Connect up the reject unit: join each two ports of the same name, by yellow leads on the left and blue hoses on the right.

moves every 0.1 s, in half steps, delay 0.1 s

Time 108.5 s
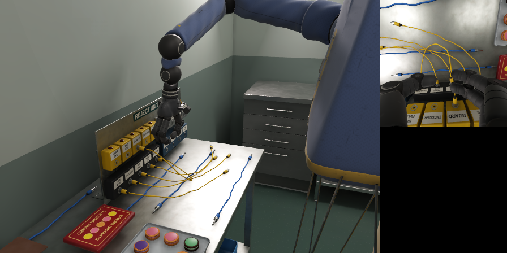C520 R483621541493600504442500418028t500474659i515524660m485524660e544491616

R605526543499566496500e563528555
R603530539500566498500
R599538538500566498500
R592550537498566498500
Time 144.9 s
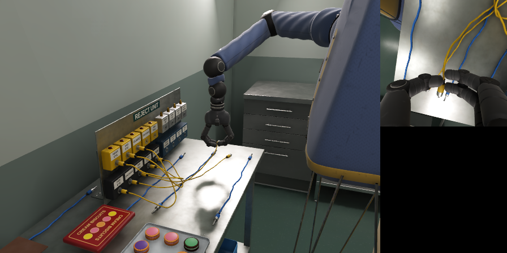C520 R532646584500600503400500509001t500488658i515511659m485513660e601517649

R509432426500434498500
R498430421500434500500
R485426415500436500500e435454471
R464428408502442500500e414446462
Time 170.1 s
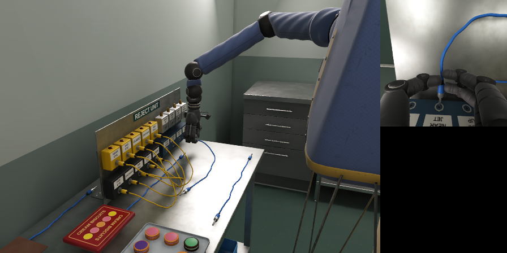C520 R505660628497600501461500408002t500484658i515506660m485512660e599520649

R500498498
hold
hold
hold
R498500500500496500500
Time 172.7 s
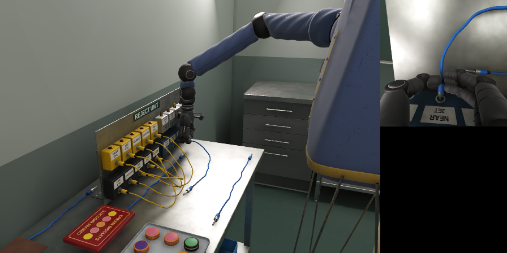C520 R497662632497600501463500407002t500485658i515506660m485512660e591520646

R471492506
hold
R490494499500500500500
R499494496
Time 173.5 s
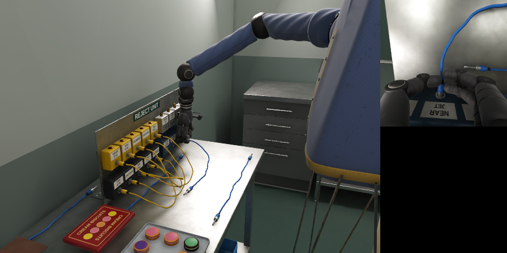C520 R495661633497600501463500407001t500484658i515506660m485511659e590521646

Rt500508496
hold
R505498495t500504497i500499497m500499498
Rt500497499i500509499m500506499
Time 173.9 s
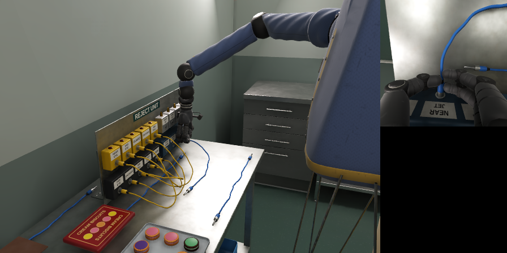C520 R495661633497600501463500407001t500484659i515506661m485511660e591520646

Rt500492500i500515500m500511501
R505494495t500492500i500514500m500511501
R507478495
R513460492t500498500i500504500m500503500
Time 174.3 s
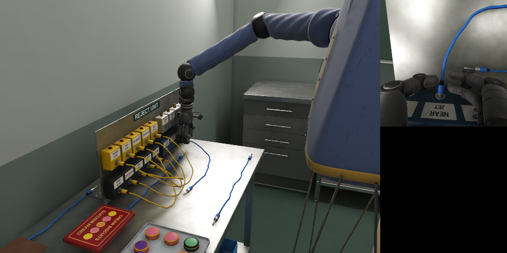C520 R496661632497600501463500407021t500477658i515521660m485521660e591520647

R530446485i500501500e532476509
R549440477500502500500e544472512
R566442470500508500500e561480515
R577454462500516498500e567488516
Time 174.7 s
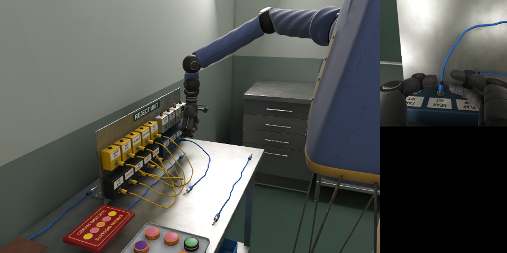C520 R504650629496600502462500407024t500476658i515523660m485523660e599515649

R589472457498532498500e573502515
R594490450498548498500e571508514
R597504447500558498500e564514511
R597508447500562498500e564516509
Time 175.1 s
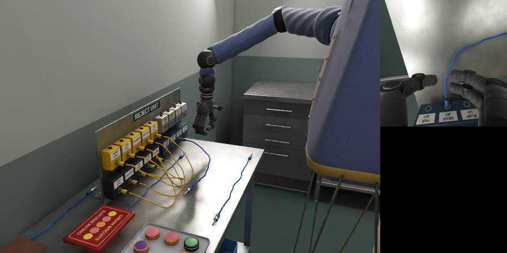C520 R523645620497600502438500421024t500476658i515523660m485523660e615514652

R597512447500564498500e564524507
R595510447500564498500e561524505
R597510447500564498500e561518503
R595510447498562500500e561512503
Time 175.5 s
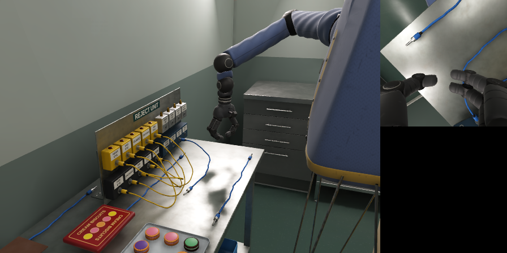C520 R543648609498600503409500459024t500476658i515523660m485523660e628518654

R595512447498562498500
R594514450500564498500
R580526456500564498500
R565538462500560500500
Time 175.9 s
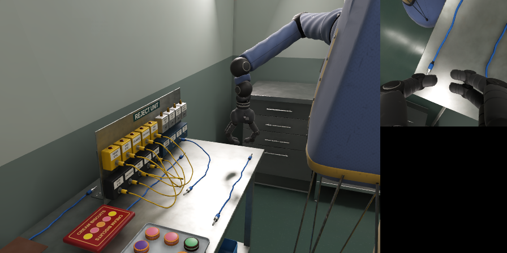C520 R564652599500600503400500504024t500476658i515523660m485523660e640521654

R539542476500548500500
R519540489498536500500
R505526495498520498500e502506502
R504512497500510500500e500500498
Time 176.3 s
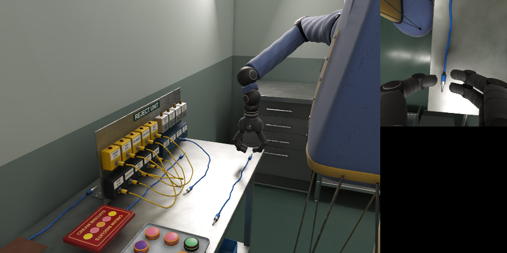C520 R571661595501600502407500537024t500476658i515523660m485523660e643526654

hold
R501498496
hold
hold
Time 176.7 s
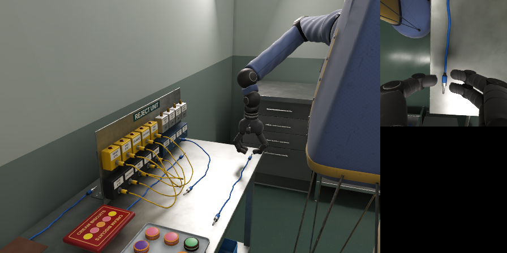C520 R571662595501600503408500539024t500476658i515523660m485523660e642526654

R498516500
R496532503e500522498
R496538503e502530498
R498536500e502526498
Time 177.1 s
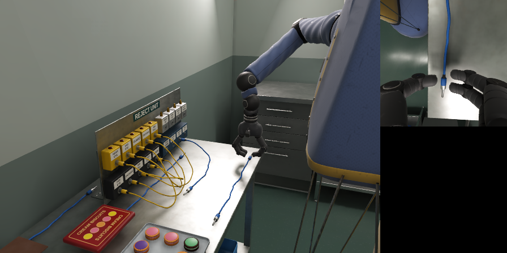C520 R570667595501600503408500539024t500476658i515523660m485523660e641528654

R500530498
R502522498
R501512496500500500500
hold
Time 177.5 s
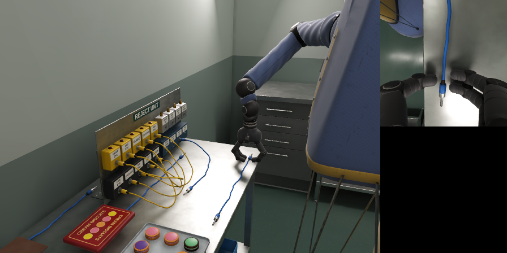C520 R570673596501600503408500539024t500476658i515522659m485523660e640532653

R502500498
hold
Rt500504500i500497501m500496500
Rt500505500i500496501m500495500
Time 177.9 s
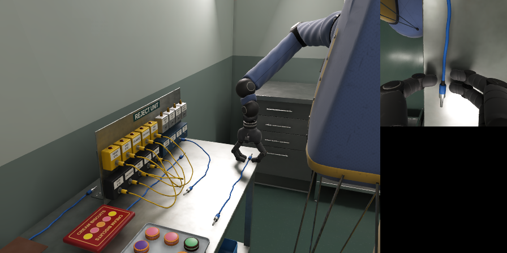C520 R570673595501600502408500539023t500476658i515522659m485522660e640532653

Ri500496501
Rt500503500i500496501m500495500
Rt500503501i500496501m500495501
Ri500496501
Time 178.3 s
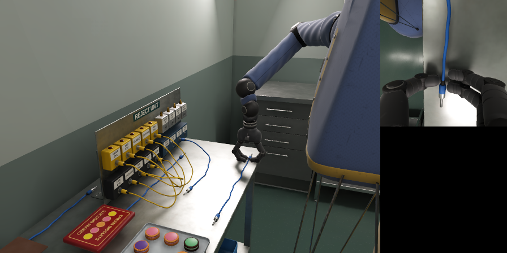C520 R570673596501600502408500539013t500481658i515517659m485516660e640532653

Rt500503500i500496501m500495500
Rt500504500i500496501m500495500
Rt500499500i500495501m500499500
Rm500501500
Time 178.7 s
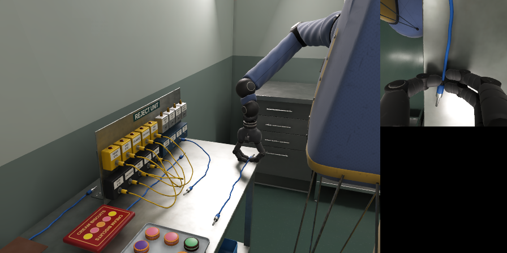C520 R570673596501600502408500539005t500484659i515512660m485512661e640532653

Ri500495500
Ri500495500
Ri500495500
Ri500495500
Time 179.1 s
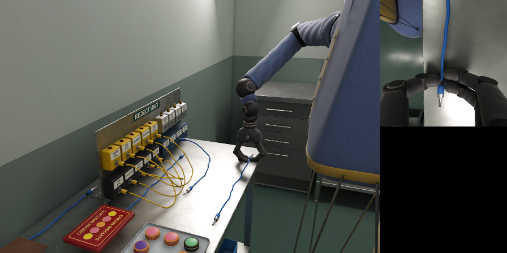C520 R570673596501600502408500539006t500482659i515508660m485513660e640532653

Ri500495500
Rt500503499i500500499m500498499
Rt500505498i500499498m500496498
Rt500507497i500497498m500495498
